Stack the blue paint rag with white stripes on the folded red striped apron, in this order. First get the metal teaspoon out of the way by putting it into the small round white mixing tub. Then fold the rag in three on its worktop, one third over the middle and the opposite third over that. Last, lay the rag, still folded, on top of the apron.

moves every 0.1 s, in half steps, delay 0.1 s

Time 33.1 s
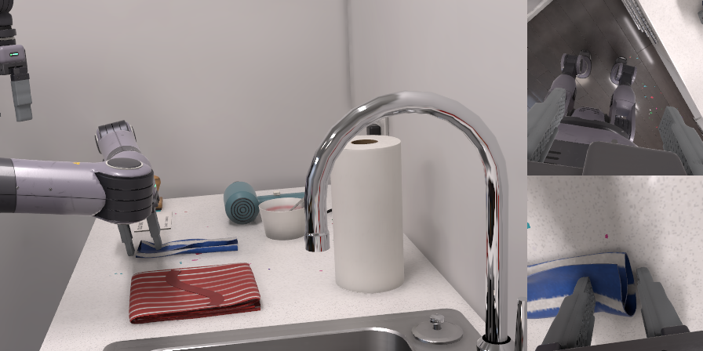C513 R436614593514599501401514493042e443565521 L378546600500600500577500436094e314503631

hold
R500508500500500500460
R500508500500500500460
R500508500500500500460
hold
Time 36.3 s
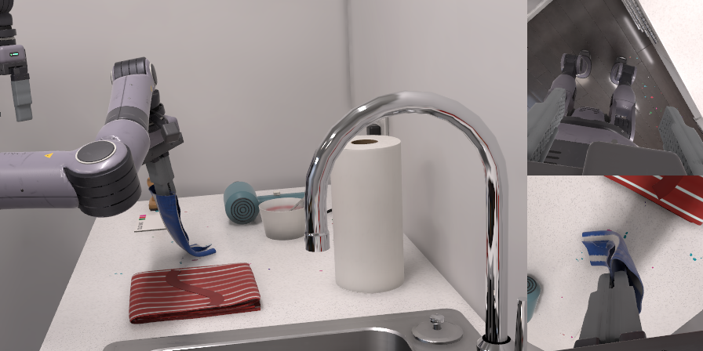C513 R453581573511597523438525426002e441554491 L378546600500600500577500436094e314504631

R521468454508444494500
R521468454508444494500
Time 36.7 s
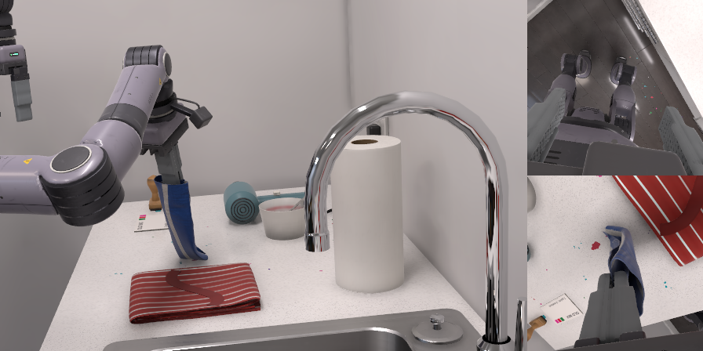C513 R457575564505595532469532410002e438553482 L378546600500600500577500436094e314504631

R519472457506450493500
R514478466505460495500
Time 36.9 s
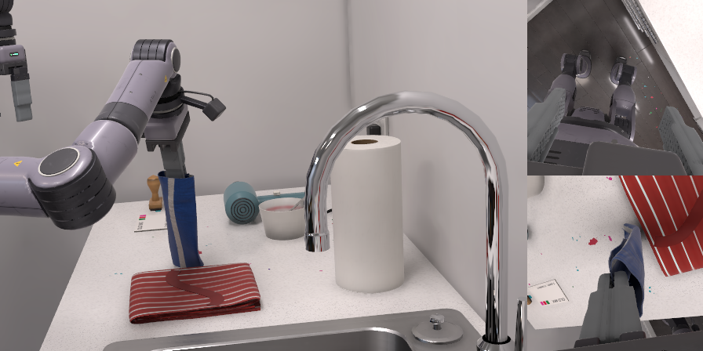C513 R460571557500593536493536407002e435552477 L378546600500600500577500436094e314504631

R510486478503474497500
R505494489500488498500
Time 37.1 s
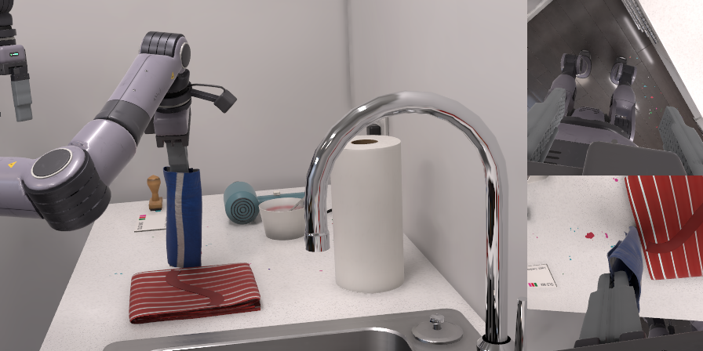C513 R461569555497593537504537407002e435552477 L378546600500600500577500436094e314504631

R503498497500496498500
hold
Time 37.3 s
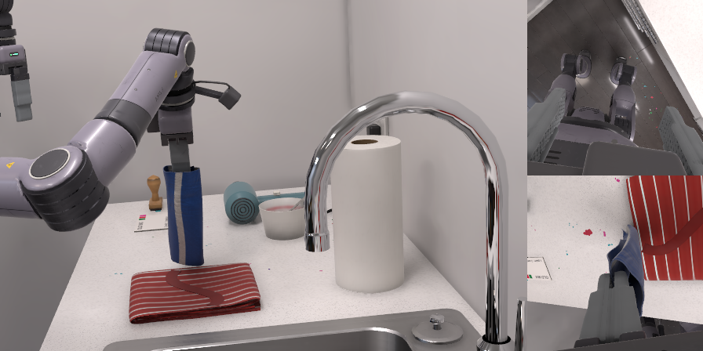C513 R462568553496593537509538408002e435552476 L378546600500600500577500436094e314504631

hold
hold
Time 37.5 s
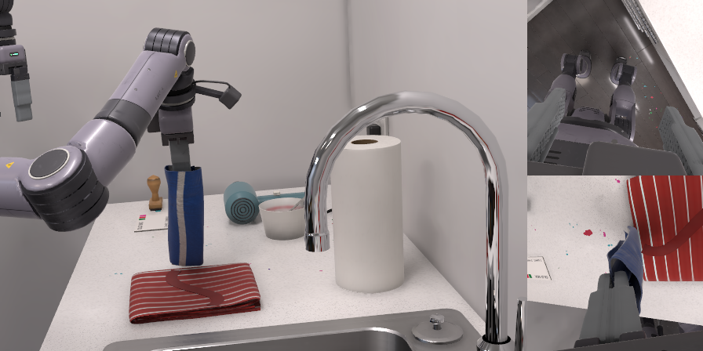C513 R462568553496593538510538408002e435552476 L378546600500600500577500436094e314504631

hold
hold
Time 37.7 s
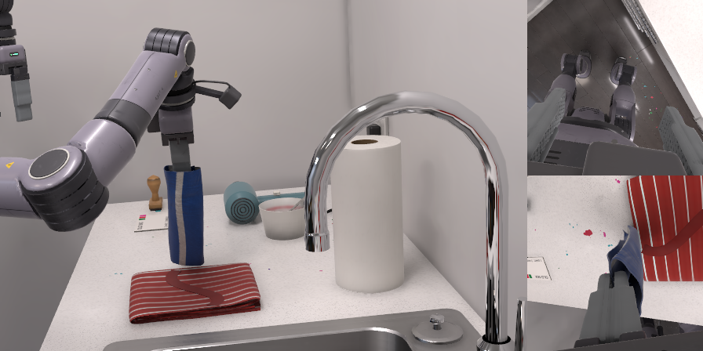C513 R462568553496593538510538408002e435552476 L378546600500600500577500436094e314504631

hold
R499516498
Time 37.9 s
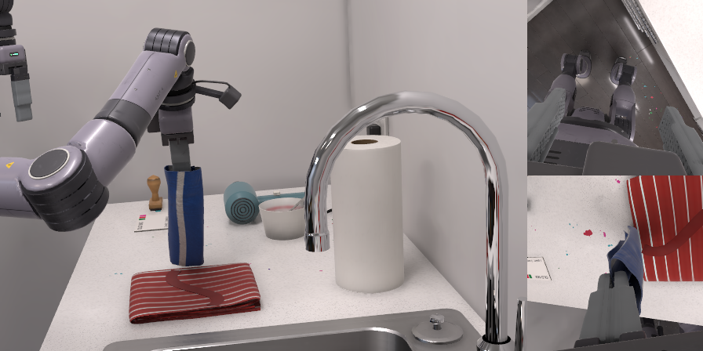C513 R462568553496593538510538408002e435552476 L378546600500600500577500436094e314504631

R499534494498500500500
R501546478496500499500
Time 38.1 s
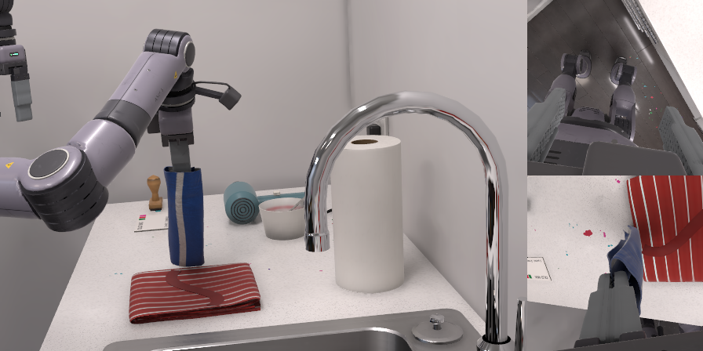C513 R462571553496593537510538408002e433553474 L378546600500600500577500436094e314504631

R503550464496500501500
R505550454496500501500
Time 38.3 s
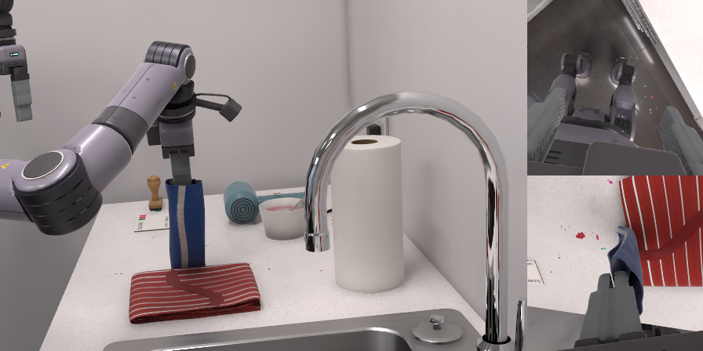C513 R462576550496593536510536407002e431552470 L378547600500600500577500436094e314504631

R506550450494500499500e471500460
R506548450494500499500e472500462
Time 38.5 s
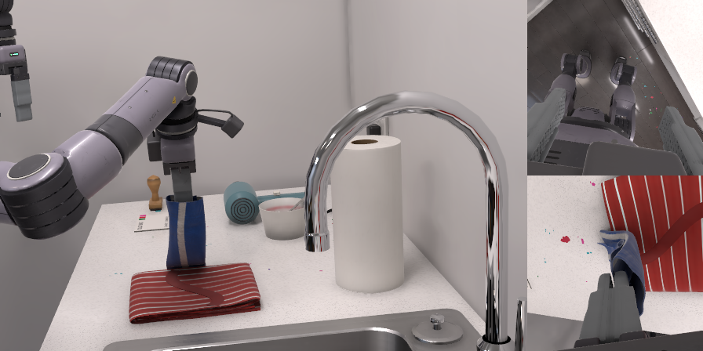C513 R463582544496594534509534407002e427552466 L378547600500600500577500436094e314504631

R506546448494500499500e471498466
R506546448494500499500
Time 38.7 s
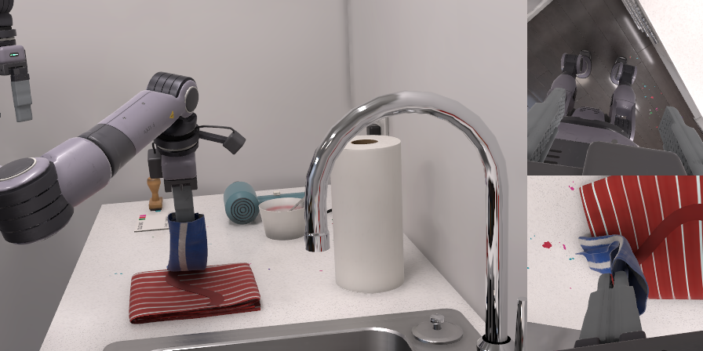C513 R463586540497594533510533406002e426552464 L378547600500600500577500436094e314504631

R506550448492500500500
R506550450490500500500
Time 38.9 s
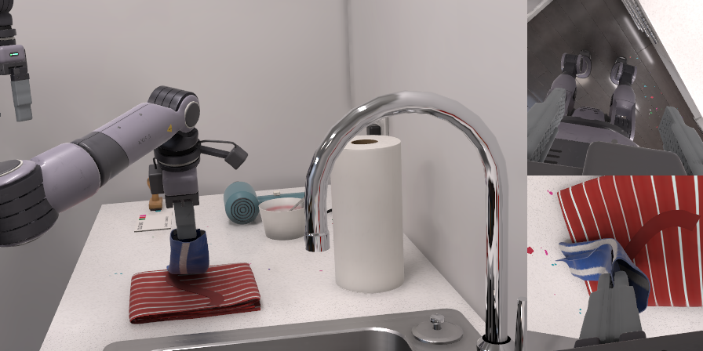C513 R464592533497595530510530405002e421551459 L378546600500600500577500436094e314504631

R505548452490500500500
R504546458488500499500
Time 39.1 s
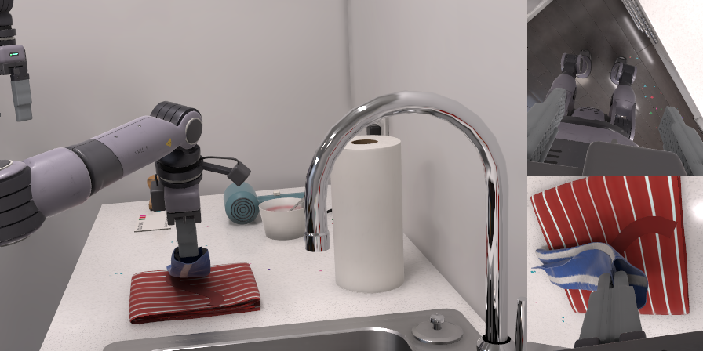C513 R464596528497596527510527404002e420551458 L378546600500600500577500436094e314504630

R506540468486500497500
R504534476486500497500
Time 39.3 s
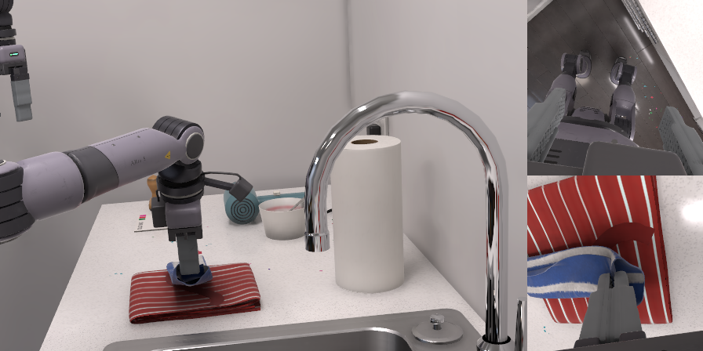C513 R465603523497598522510522403002e418550456 L378546600500600500577500436094e314504631

R502526482488500499500
R501514488492500500500
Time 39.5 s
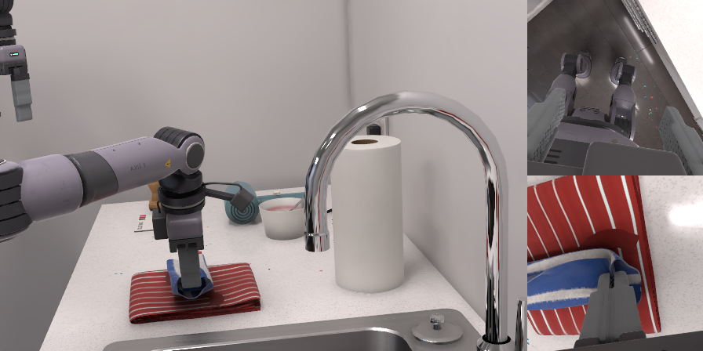C513 R465606521498598518510518402002e418550456 L378546600500600500577500436094e314504631

hold
R500500500
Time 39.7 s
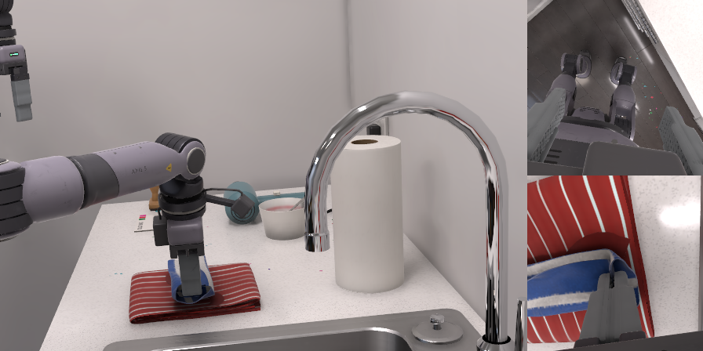C513 R465607519498599515510515402002e418550457 L378547600500600500577500436094e314504631

hold
R500500500500500500538
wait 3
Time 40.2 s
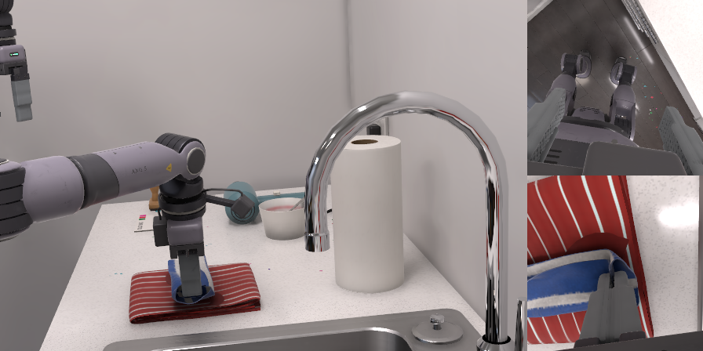C513 R465607519498599515510515402002e418550457 L378546600500600500577500436094e314504631

hold
hold
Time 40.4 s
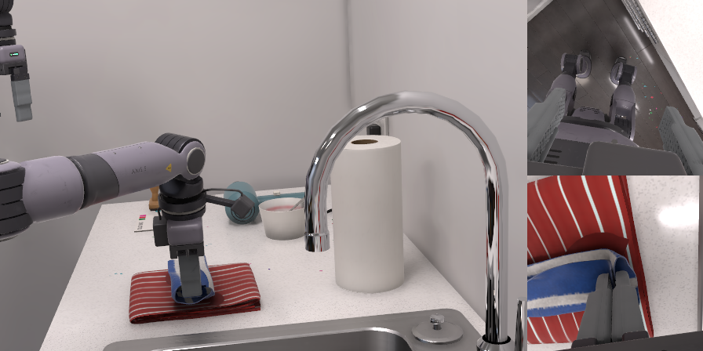C513 R465607519498599515510515402035e418550457 L378546600500600500577500436094e314504631

R500500498
R501500486
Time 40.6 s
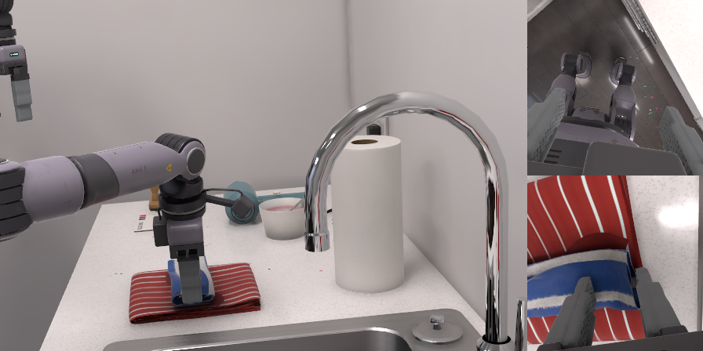C513 R465607519498599515510515402040e418550457 L378546600500600500577500436094e314504631

R503498470
R504490460498500500500
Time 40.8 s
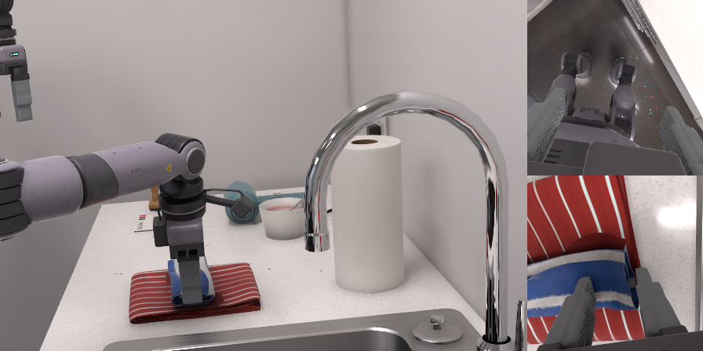C513 R465607518498599515510515402040e417549456 L378547600500600500577500436094e314504631

R504480460
R502456474494500499500
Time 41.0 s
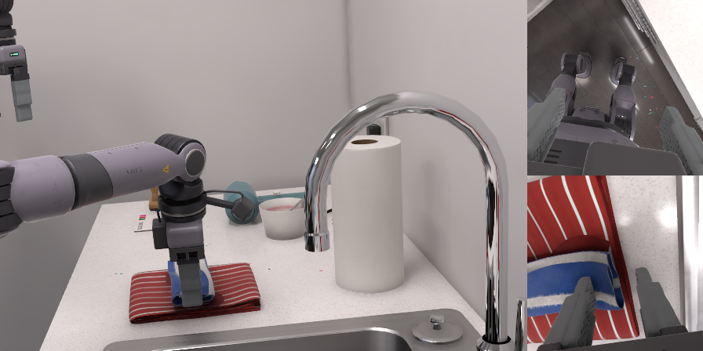C513 R466606512499599514510514401040e414548454 L378546600500600500577500436094e314504631

R501432488488500499500
R501420496484500498500e523514516
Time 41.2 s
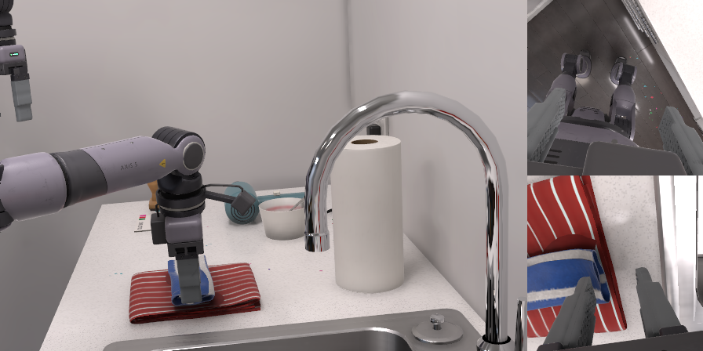C513 R466602510499599512510512401040e414548453 L378546600500600500577500436094e314504631

R500422498486500499500e529514524
R500440500490500500500
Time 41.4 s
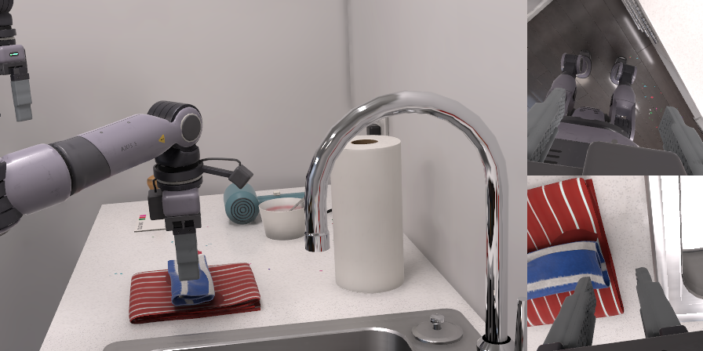C513 R466593510500600506510506401040e416549455 L378546600500600500577500436094e314504631

R498462500492500500500
R500480500
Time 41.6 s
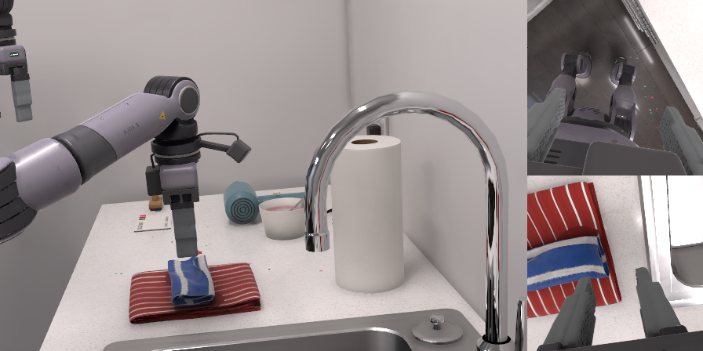C513 R466585510500600502510502401040e419550458 L378547600500600500577500436094e314504631

hold
hold
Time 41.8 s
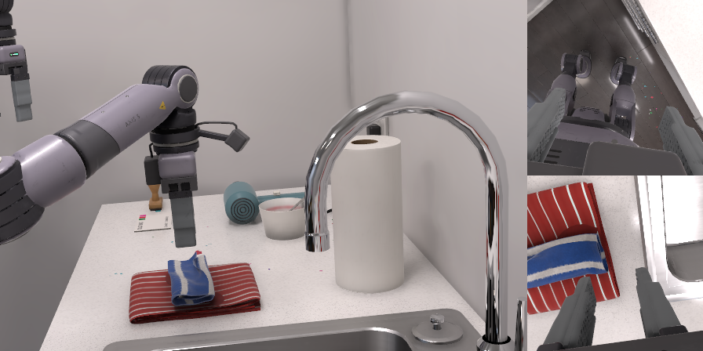C513 R466583510500600501510501401040e420550458 L378546600500600500577500436094e314504631

hold
hold
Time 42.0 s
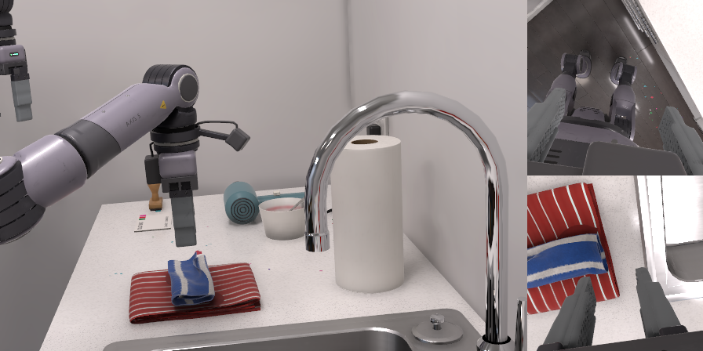C513 R466583510500600501510501401040e420550458 L378546600500600500577500436094e314504631

hold
hold
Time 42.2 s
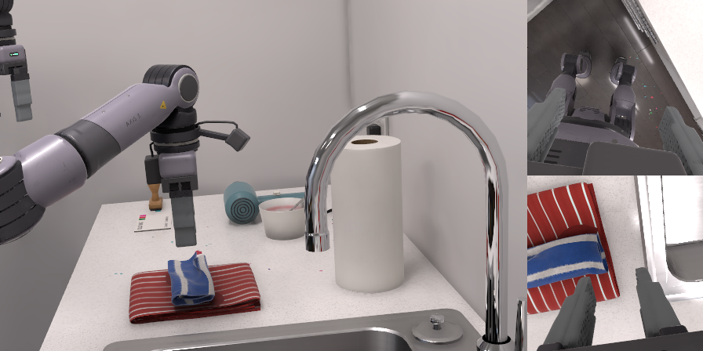C513 R466583510500600501510501401040e420550458 L378546600500600500577500436094e314504631

hold
hold
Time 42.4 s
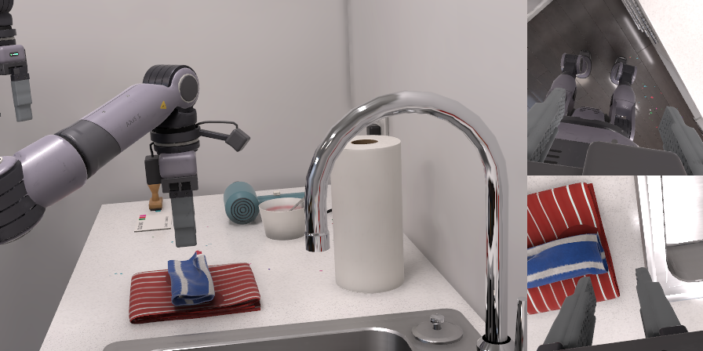C513 R466583510500600501510501401040e420550458 L378546600500600500577500436094e314504631

hold
hold
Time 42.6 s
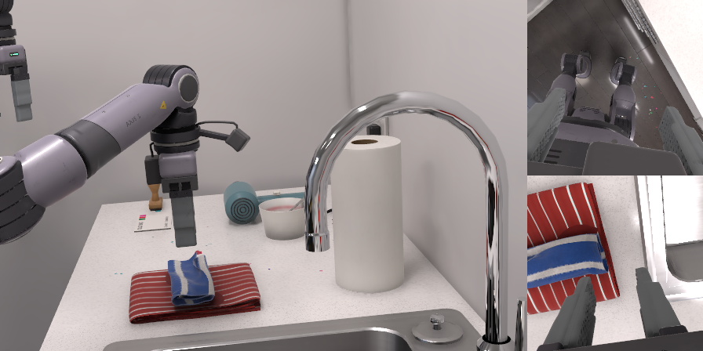C513 R466583510500600501510501401040e420550458 L378546600500600500577500436094e314504631

done
